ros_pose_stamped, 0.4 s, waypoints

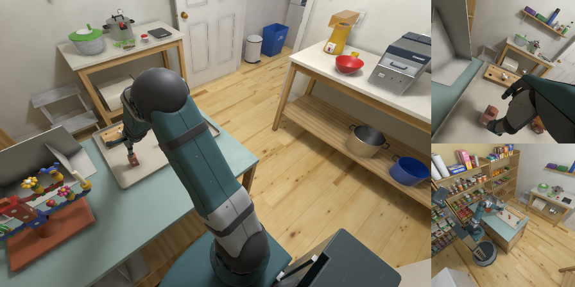R 658 51 115, 7 24 -97, 96 -27 0, 36, tips 15 12 125, 15 82 126, 6 43 74. Base. Head -40 49. Camera 0 122 776, 50 -43 -75, -64 -76 0
pose: {position: {x: 0.6579, y: 0.0510, z: 0.1152}, orientation: {x: -0.791, y: -0.599, z: -0.098, w: 0.075}}
gripper: {position: 0.0360}
thumb: {thumb_x: 0.0152, thumb_y: 0.0117, thumb_z: 0.1246}
index: {index_x: 0.0150, index_y: 0.0822, index_z: 0.1256}
middle: {middle_x: 0.0064, middle_y: 0.0432, middle_z: 0.0740}
base: {forward: 0.0000, left: 0.0000, turn_left: 0.000}
head: {pan: -0.700, tilt: 0.850}

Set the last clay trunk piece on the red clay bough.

pose: {position: {x: 0.6624, y: 0.0444, z: 0.1043}, orientation: {x: -0.793, y: -0.598, z: -0.098, w: 0.072}}
thumb: {thumb_x: 0.0152, thumb_y: 0.0118, thumb_z: 0.1246}
index: {index_x: 0.0150, index_y: 0.0829, index_z: 0.1256}
middle: {middle_x: 0.0064, middle_y: 0.0432, middle_z: 0.0741}
